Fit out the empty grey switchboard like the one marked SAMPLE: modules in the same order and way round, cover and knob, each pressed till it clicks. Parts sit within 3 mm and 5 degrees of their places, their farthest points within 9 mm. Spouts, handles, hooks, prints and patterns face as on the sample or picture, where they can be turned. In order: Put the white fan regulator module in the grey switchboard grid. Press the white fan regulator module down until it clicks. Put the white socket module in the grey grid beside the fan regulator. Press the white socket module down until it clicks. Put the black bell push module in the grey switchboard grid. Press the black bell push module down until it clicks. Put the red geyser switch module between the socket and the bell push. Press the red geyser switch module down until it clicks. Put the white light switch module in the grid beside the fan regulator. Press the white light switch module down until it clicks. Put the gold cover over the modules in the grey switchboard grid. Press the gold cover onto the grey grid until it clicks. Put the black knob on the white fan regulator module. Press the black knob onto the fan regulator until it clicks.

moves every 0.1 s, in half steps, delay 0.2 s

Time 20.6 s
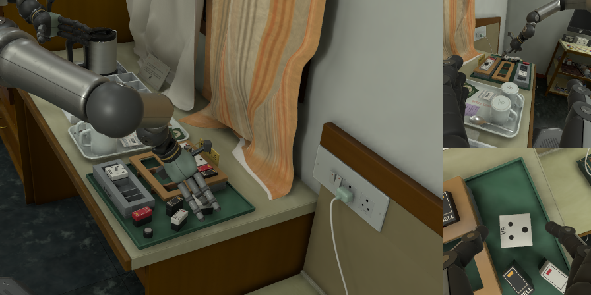C532 R502722545556582512524498403074t500453645i523603629m500544646r477603629e458624468 L392667659564508423424490436126t500576645i523426647m500426647r477426647e278654672

R496522499t500504500m500495500
R498522499t500504500m500495500
R498516499t500504500m500495500
R498508499t500504500m500495500
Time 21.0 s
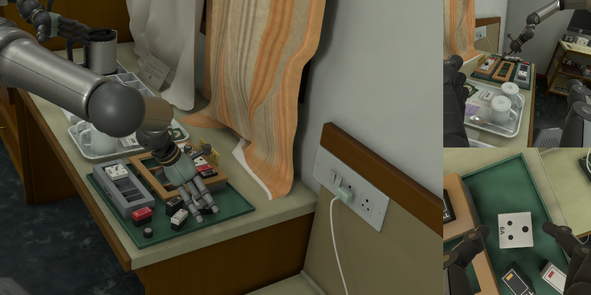C532 R502725545556582512524498403067t500455645i523603629m500540647r477603629e459625469 L392667659564508423424490436126t500576645i523426647m500426647r477426647e279654672

Rt500505500m500495500
Rm500495500
Rt500505500m500495500
Rt500505500m500495500
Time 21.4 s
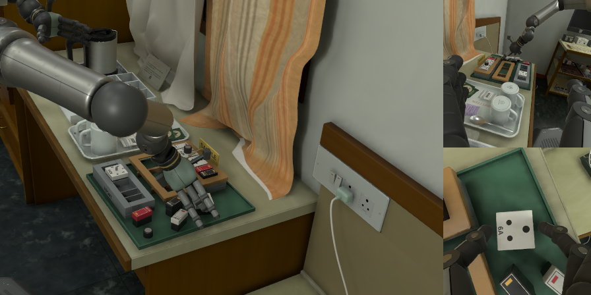C532 R502728546556582512524498403057t500459645i523603629m500534647r477603629e460625470 L392667659564508423424490436126t500576645i523426647m500426647r477426647e279654672

Rt500505500m500494500
Rt500505500m500494500
Rt500505500m500494500
Rt500505499m500492498
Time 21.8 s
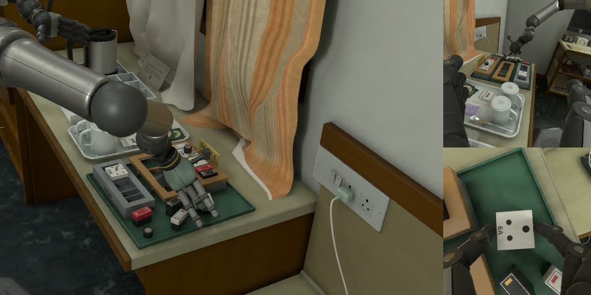C532 R502728545556582512524498403047t500464645i523603629m500529647r477603629e460625470 L392667659564508423424490436126t500576645i523426647m500426647r477426647e278654672

Rt500518495i500495504m500473490r500495504
Rt500530489i500494505m500457478r500494505
Rt500534486i500502498m500453472r500502498
hold
hold
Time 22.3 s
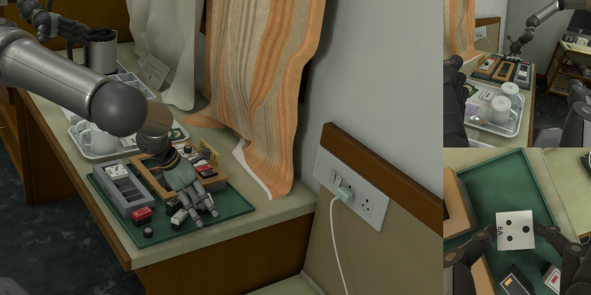C532 R502728545556582512524498403041t500468645i523599632m500526646r477599632e460625470 L392667659564508423424490436126t500576645i523426647m500426647r477426647e279654672

hold
Rt500532488
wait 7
R498496499
hold
hold
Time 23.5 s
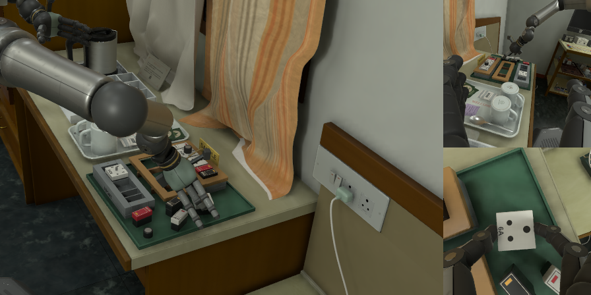C532 R502728545556582512524498403040t500468644i523604628m500526646r477604628e460625470 L392667659564508423424490436126t500576645i523426647m500426647r477426647e278654672

hold
R496492499502502501500
R494484500506508502500
R489466503518520504500
R482448503529532507500
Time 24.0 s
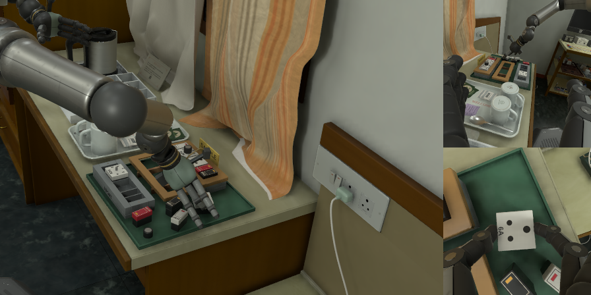C532 R501727545556582512523499403040t500468644i523604628m500526646r477604628e460625469 L392667659564508423424490436126t500576645i523426647m500426647r477426647e278654672

R476434503537542510500
R473434504540546513500e473502468
R473450504543550516500
R475468506542550518500
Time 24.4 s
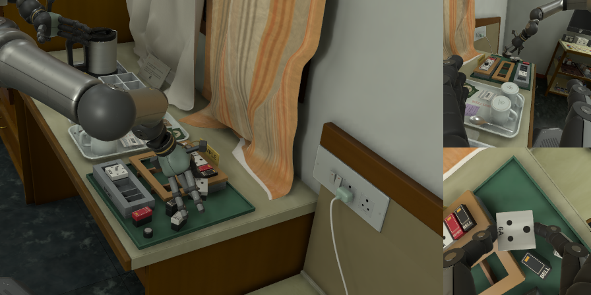C532 R498715546555582517496523403040t500468644i523604628m500526646r477604628e455624464 L392667659564508423424490436126t500576645i523426647m500426647r477426647e279654672

R473484504540550519500
R475492506539550521500
R473498504541552524500
R473498506541552524500
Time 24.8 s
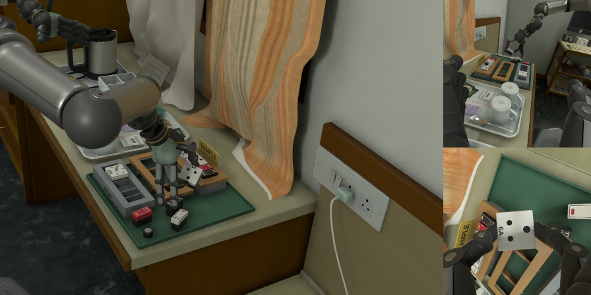C532 R492709548551583523457548424040t500468644i523604628m500526646r477604628e450625458 L392667659564508423424490436126t500576645i523426647m500426647r477426647e279654672

R473498506538552525500e487512487
R473498504537550527500e484510486
R473496504537550529500e485504489
R473498504534550532500e490504492
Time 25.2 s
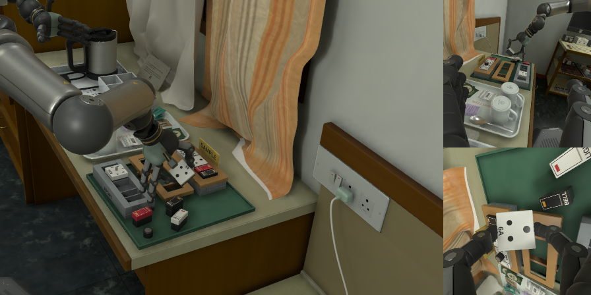C532 R486709549546584529424554463040t500468644i523604628m500526646r477604628e447626455 L392667659564508423424490436126t500576645i523426647m500426647r477426647e279654672

R475498506534552532500e490508492
R475498506531552533500
R473498504529552535500
R473496504528552537500
